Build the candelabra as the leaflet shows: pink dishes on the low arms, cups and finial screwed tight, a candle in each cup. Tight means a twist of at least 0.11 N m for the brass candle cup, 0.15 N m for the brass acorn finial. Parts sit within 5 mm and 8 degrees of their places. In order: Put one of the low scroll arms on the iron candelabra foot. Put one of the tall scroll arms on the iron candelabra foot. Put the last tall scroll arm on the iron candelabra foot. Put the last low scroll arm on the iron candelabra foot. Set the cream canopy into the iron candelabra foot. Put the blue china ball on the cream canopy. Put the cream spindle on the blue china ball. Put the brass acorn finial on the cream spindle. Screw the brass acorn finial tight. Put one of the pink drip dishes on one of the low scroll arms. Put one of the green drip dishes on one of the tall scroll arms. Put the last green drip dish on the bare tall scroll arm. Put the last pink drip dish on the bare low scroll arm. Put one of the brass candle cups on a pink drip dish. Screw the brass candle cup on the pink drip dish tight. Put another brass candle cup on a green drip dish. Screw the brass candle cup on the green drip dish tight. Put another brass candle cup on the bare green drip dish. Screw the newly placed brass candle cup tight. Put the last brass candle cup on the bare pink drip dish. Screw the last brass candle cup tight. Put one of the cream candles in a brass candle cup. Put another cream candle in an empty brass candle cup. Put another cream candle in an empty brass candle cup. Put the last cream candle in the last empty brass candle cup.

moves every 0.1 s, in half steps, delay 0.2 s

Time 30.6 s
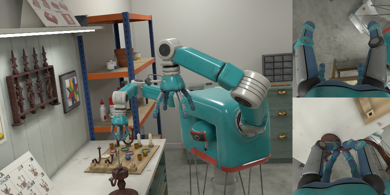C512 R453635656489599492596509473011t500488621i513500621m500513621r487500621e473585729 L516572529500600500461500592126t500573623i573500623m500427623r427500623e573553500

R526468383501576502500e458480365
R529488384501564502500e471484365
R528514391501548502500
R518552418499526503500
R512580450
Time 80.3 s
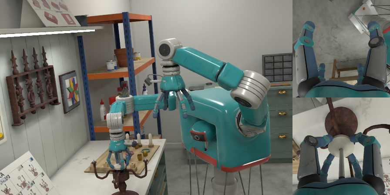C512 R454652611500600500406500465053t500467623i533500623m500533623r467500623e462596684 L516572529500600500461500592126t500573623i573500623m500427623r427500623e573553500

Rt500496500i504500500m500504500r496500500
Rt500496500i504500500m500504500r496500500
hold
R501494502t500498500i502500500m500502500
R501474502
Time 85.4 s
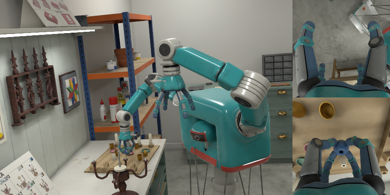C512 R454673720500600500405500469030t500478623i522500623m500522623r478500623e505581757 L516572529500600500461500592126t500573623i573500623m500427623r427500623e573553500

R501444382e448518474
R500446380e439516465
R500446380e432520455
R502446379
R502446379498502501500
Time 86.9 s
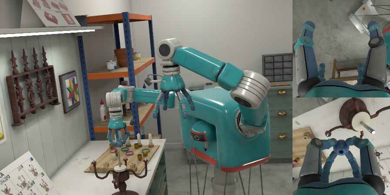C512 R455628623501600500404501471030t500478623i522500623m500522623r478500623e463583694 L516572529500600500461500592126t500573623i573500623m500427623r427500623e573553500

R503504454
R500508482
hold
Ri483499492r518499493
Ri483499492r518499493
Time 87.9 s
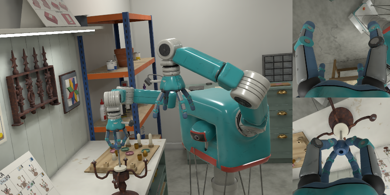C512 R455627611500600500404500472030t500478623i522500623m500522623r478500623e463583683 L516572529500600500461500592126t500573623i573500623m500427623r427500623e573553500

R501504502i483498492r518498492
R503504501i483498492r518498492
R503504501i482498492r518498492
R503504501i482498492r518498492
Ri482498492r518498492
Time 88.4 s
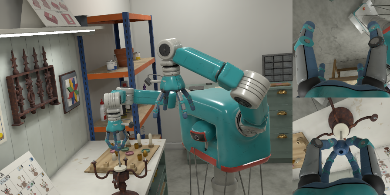C512 R454629611500600500404500472030t500478623i522500623m500522623r478500623e463584683 L516572529500600500461500592126t500573623i573500623m500427623r427500623e573553500

Ri483498492r518498492
Ri483498492r518498492
Ri483498492r518498492
R501500502i482498492r518498492
R501522502i483498492r518498492
R501546502i483498492r518498492
R503562501i483498492r518498492
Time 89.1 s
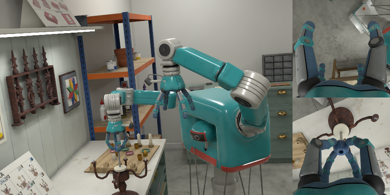C512 R454630611500600500404500472030t500478623i522500623m500522623r478500623e463585683 L516572529500600500461500592126t500573623i573500623m500427623r427500623e573553500

R503568501i482498492r518498492
R501558502i482498492r518498492
R501540502t500510496i487498494m500486494r514498494e499514503
R501518502t500503499i495499498m500495498r505499498e499502498
Rt500499500i501500500m500501500r499500500e500504500
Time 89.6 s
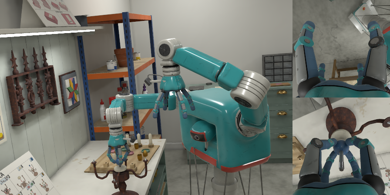C512 R455648611500600500404500472030t500478623i522500623m500522623r478500623e462594684 L516572529500600500461500592126t500573623i573500623m500427623r427500623e573553500

Rt500498500i502500500m500502500r498500500
Rt500497500i503500500m500503500r497500500
Rt500496500i504500500m500504500r496500500
Rt500495500i505500500m500505500r495500500
hold
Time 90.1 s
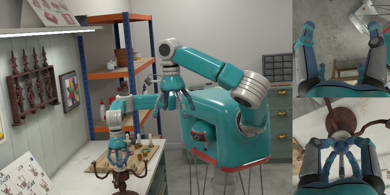C512 R454648611500600500404500472037t500474623i525500623m500525623r475500623e462594684 L516572529500600500461500592126t500573623i573500623m500427623r427500623e573553500

hold
hold
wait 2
R502472499
R502444499
R503412501
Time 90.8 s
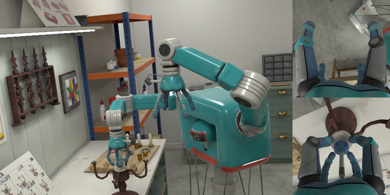C512 R454648611500600500404500472045t500471623i529500623m500529623r471500623e462594684 L516572529500600500461500592126t500573623i573500623m500427623r427500623e573553500

R502396508t500501500i499500500
R496412537500498500500
R490444571500496500500e504468560
R485490598500494500500
R484530610500494500500
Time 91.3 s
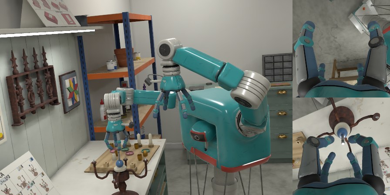C512 R453626616500600500404500471044t500471623i529500623m500529623r471500623e463583691 L516572529500600500461500592126t500573623i573500623m500427623r427500623e573553500

R483548612502494499500
R481548613503494501500
R481546613500494500500
R482546615500492500500
R481548613500492500500e547502588
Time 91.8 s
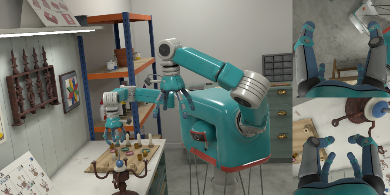C512 R448635646500600500406500466044t500472623i528500623m500529623r471500623e468588719 L516572529500600500461500592126t500573623i573500623m500427623r427500623e573553500

R483548612500494500500
R483546612502494499500
R481546613503492501500
R479546614500492500500
R481546613500492500500
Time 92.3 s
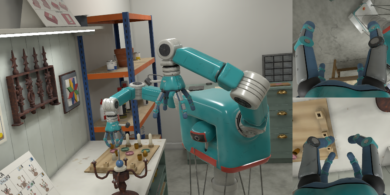C512 R443648674500600500408500460044t500472623i528500623m500529623r471500623e479588737 L516572529500600500461500592126t500573623i573500623m500427623r427500623e573553500

R481546613500494500500
R481546613501494502500
R481546613501494502500
R480546611500494500500
R480546607500494500500
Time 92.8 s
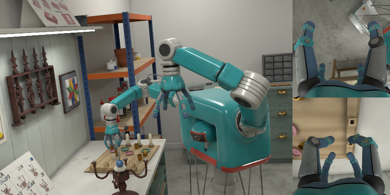C512 R437661705500600500411500454044t500472623i528500623m500529623r471500623e492587750 L516572529500600500461500592126t500573623i573500623m500427623r427500623e573553500

R484544596
R491542564501496502500
R497540530
R498524510
hold
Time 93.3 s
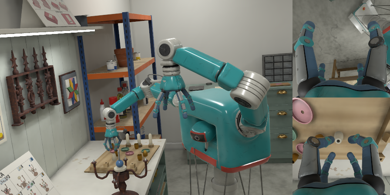C512 R433674731500600500413500450044t500472623i528500623m500529623r471500623e496590753 L516572529500600500461500592126t500573623i573500623m500427623r427500623e573553500

R502498499
hold
R502502499
R503522501e491506495
R504544500t500504500i496500500m500496500r505500500
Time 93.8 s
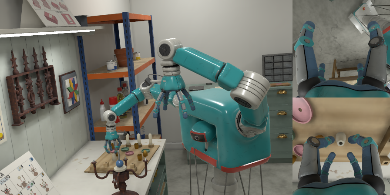C512 R432678732499600500413499450044t500472623i528500623m500529623r471500623e495591753 L516572529500600500461500592126t500573623i573500623m500427623r427500623e573553500

R502550499500500500500t500512500i488500500m500488500r513500500
R503548501m500488500
R500526500t500503499i496500498m500495498r505500498
Rt500506497i490500495m500490495r510500495
R502500499t500511495i484500492m500484492r516500492
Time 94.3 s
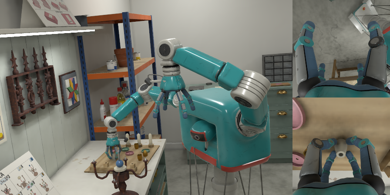C512 R433688732500600500413500450027t500480623i521500624m500522624r479500624e492596751 L516572529500600500461500592126t500573623i573500623m500427623r427500623e573553500

Rt500513494i482500492m500482492r518500492
hold
hold
R502472499
R501442497
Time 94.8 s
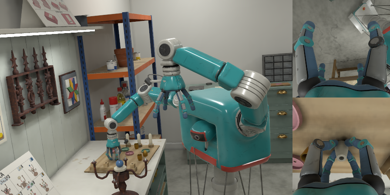C512 R433690732500600500413500450024t500482622i519500622m500520622r481500623e492597751 L516572529500600500461500592126t500573623i573500623m500427623r427500623e573553500

R504414485
R509400463
R515406433
R518422407
R522438392499502498500
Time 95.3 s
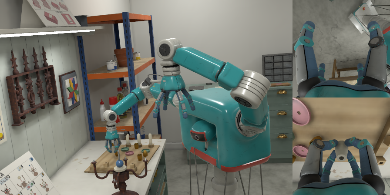C512 R434671726499600500413500450024t500482622i519500622m500520622r481500623e496587753 L516572529500600500461500592126t500573623i573500623m500427623r427500623e573553500

R523450385499502498500
R522456383e461504470
R521456381e456504463
R522454383500502500500e449508454
R522454383e445512446
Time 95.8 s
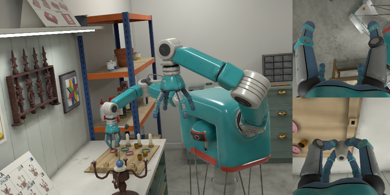C512 R439657699500600500413500451024t500482622i519500622m500520622r481500623e490587749 L516572529500600500461500592126t500573623i573500623m500427623r427500623e573553500

R522454383e443510436
R522456383e444506429
R522454383e447502421
R522454383497502499500e451494411
R522456383
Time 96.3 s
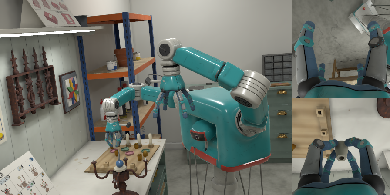C512 R445644664500600500413500451024t500482622i519500622m500520622r481500623e473589728 L516572529500600500461500592126t500573623i573500623m500427623r427500623e573552500

R522454383
R522454383
R522454383
R522454388500502500500
R520460397
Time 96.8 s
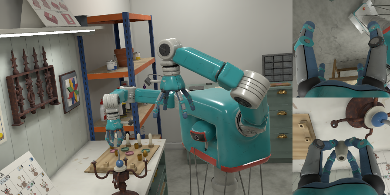C512 R451632631500600500412500452024t500482622i519500622m500520622r481500623e463586700 L516572529500600500461500592126t500573623i573500623m500427623r427500623e573553500

R514484427
R509508458
R504510485
hold
R503498501
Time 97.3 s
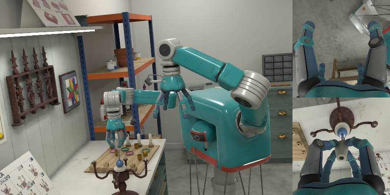C512 R455628611501600500412501453024t500482622i519500622m500520622r481500623e463585683 L516572529500600500461500592126t500573623i573500623m500427623r427500623e573553500

hold
hold
R501502502
R501504502
R501506502
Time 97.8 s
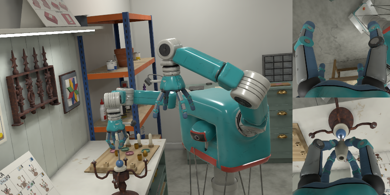C512 R455628611500600500412500453024t500482622i519500622m500520622r481500623e463585683 L516572529500600500461500592126t500573623i573500623m500427623r427500623e573553500

R501504502
R501504502
R503506501
R503506501
R503502501
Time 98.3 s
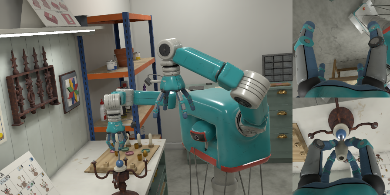C512 R454630611500600500412500453024t500482622i519500622m500520622r481500623e462586683 L516572529500600500461500592126t500573623i573500623m500427623r427500623e573553500

R503500501
hold
hold
hold
R502522499
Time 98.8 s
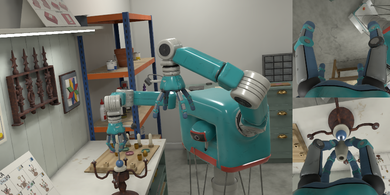C512 R455632611500600500412500453024t500482622i519500622m500520622r481500623e462587683 L516572529500600500461500592126t500573623i573500623m500427623r427500623e573553500

R500548500e497522504
R501552502e497524504
R501538502t500509496i487499495m501487495r513499495e498516501
R503522501t500503499i495500499m500496499r504500499
Rt500499500i501500500m500501500r499500500
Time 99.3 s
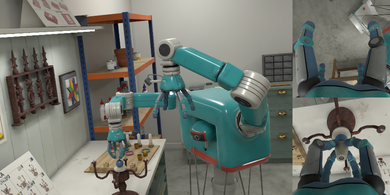C512 R455642611500600500412500453024t500482622i519500622m500520622r481500623e462591684 L516572529500600500461500592126t500573623i573500623m500427623r427500623e573553500

Rt500498500i502500500m500502500r498500500
Rt500497499i503500499m500503499r497500499
Rt500497500i503500500m500503500r497500500
Rt500497500i503500500m500503500r497500500
R500492500t500495500i504500500m500504500r495500500
R500472500t500495500i505500500m500504500r495500500
R502448504
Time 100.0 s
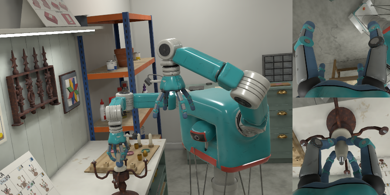C512 R455643611500600500412500453033t500477622i523500623m500524623r477500623e462591684 L516572529500600500461500592126t500573623i573500623m500427623r427500623e573553500

R503430516500494500500t500497501
R504428536500488500500
R503470572501480502500
R503516603501470502500r499500500
R502538619500464500500
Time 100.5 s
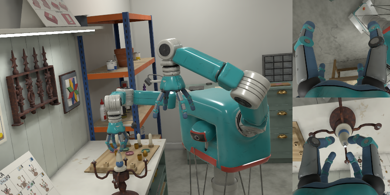C512 R455630615500600500414500449042t500472623i528500623m500528623r473500623e462585687 L516572529500600500461500592126t500573623i573500623m500427623r427500623e573553500

R502538619500462500500
R503540618502460499500e533510611
R505540617502458499500e543506608
R502538616502456499500e551500602
R502538616500454500500
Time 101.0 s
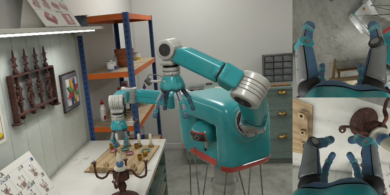C512 R455638645500600500435500424043t500471623i528500623m500528623r472500623e467589717 L516572529500600500461500592126t500573623i573500623m500427623r427500623e573553500

R502540616500452500500
R505538617502452499500
R507538616502452499500
R511538615500452500500
R517540614500452500500
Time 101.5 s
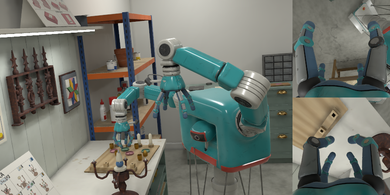C512 R455651680500600500477500403043t500471623i528500623m500528623r472500623e489586747 L516572529500600500461500592126t500573623i573500623m500427623r427500623e573553500

R526540614501452502500
R537540611501454502500
R546538606502456499500
R556536599502460499500
R566536592500462500500
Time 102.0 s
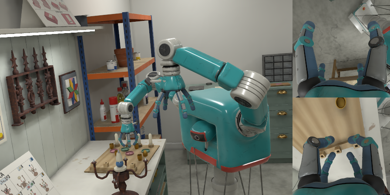C512 R462662711500600500520500402043t500471623i528500623m500528623r472500623e510575758 L516572529500600500461500592126t500573623i573500623m500427623r427500623e573553500

R570534586500464500500
R564534578500470500500
R543536553500480500500
R521536525500488500500
R506524508502494499500
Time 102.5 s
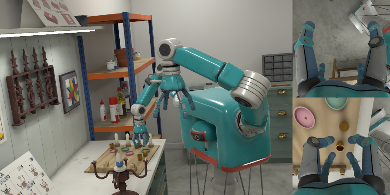C512 R478672733500600500548500412043t500471623i528500623m500528623r472500623e522565758 L516572529500600500461500592126t500573623i573500623m500427623r427500623e573553500

hold
hold
hold
hold
hold
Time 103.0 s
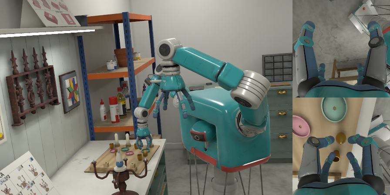C512 R480677736500600500553500415043t500471623i528500623m500528623r472500623e521567758 L516572529500600500461500592126t500573623i573500623m500427623r427500623e573553500

hold
R498498501
hold
R500498500
hold
R502500499
R504520503
R504542505t500505500i497500501m500497501r504500501
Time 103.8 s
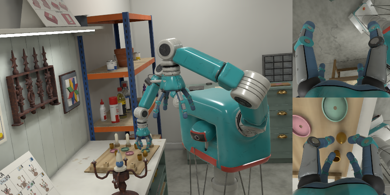C512 R480677736500600500553500415043t500471623i528500623m500528623r472500623e520567758 L516572529500600500461500592126t500573623i573500623m500427623r427500623e573553500

R502552504t500512500i489500501m500489501r511500501
R501548502t500512500r512500500
R501526502t500503499i496500499m500496499r505500499
Rt500506497i490500495m500490495r510500495
Rt500512493i483500490m500482490r517500491
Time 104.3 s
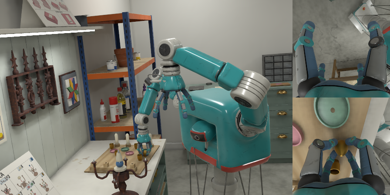C512 R480689737500600500553500415027t500481624i520500624m500521624r480500624e514574759 L516572529500600500461500592126t500573623i573500623m500427623r427500623e573553500

Rt500516492i479500488m500478488r521500488
Ri480500489r520500489
Rt500514493i481500490m500480489
hold
hold
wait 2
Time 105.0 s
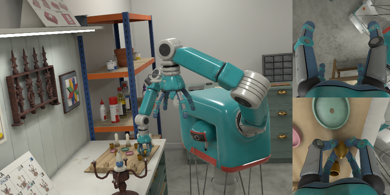C512 R480689737500600500553500415024t500482622i519500622m500519622r481500622e514574759 L516572529500600500461500592126t500573623i573500623m500427623r427500623e573553500

hold
R502470499500496500500
R497440495500490500500
R480420472498478501500
R460414448500466500500e518486500
R440426427500456500500
R430444409500448500500
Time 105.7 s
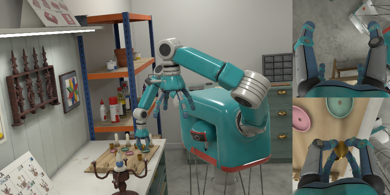C512 R477676733500600500563500422024t500482622i519500622m500519622r481500622e519568758 L516572529500600500461500592126t500573623i573500623m500427623r427500623e573553500

R432452400500444500500
R440452393500442500500
R453450387500440500500
R466448383500438500500
R476448381500438500500
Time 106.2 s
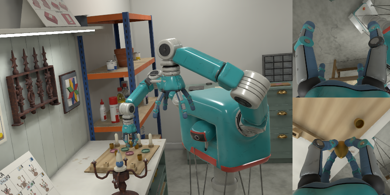C512 R459660703500600500595500468024t500482622i519500622m500519622r481500622e503580755 L516572529500600500461500592126t500573623i573500623m500427623r427500623e573553500

R484450379500436500500e414534441
R492450377500436500500e415524430
R497450377500436500500
R499450378498436501500
R501450377498436501500
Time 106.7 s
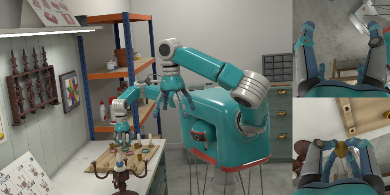C512 R455648673500600500597500522024t500482622i519500622m500519622r481500622e484588743 L516572529500600500461500592126t500573623i573500623m500427623r427500623e573553500

R500448376500438500500
R500448376500442500500
R499450378500444500500e462488383
R499450378500446500500e473480380
R501450382498452501500e484480379
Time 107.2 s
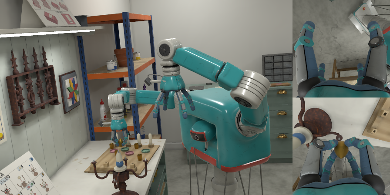C512 R455635639500600500569500572024t500482622i519500622m500519622r481500622e466590714 L516572529500600500461500592126t500573623i573500623m500427623r427500623e573553500

R501456391498460501500e495484392
R502480421498470501500e500490422
R501504455498482501500
R500508482500492500500
hold
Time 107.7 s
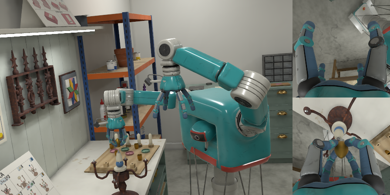C512 R454627611500600500536500593024t500482622i519500622m500519622r481500622e462586683 L516572529500600500461500592126t500573623i573500623m500427623r427500623e573553500

Rt500514492i482499491r519499490
R503496501
R503496501498500501500
hold
R501498502
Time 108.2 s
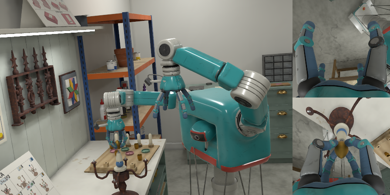C512 R454627611500600500535499594024t500482622i519500622m500519622r481500622e462586682 L516572529500600500461500592126t500573623i573500623m500427623r427500623e573553500

R501502502
R501504502
R501504502
R503504501
R503506501
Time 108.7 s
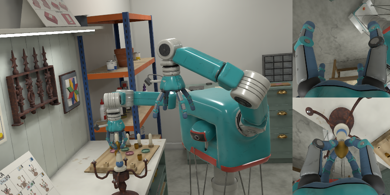C512 R454629611500600500535500594024t500482622i519500622m500519622r481500622e462587682 L516572529500600500461500592126t500573623i573500623m500427623r427500623e573553500

R503506501
R503506501
R501508502
R501506502
R501502502
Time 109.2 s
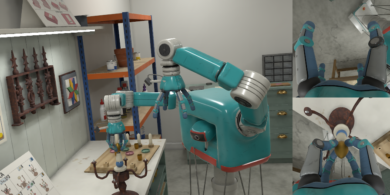C512 R454631611500600500535500594024t500482622i519500622m500519622r481500622e462588683 L516572529500600500461500592126t500573623i573500623m500427623r427500623e573553500

hold
hold
R500500500500546500500
R500500500500592500500
R500500500500608500500i483499492m501481490r518499490
R500500500500608500500e501494502
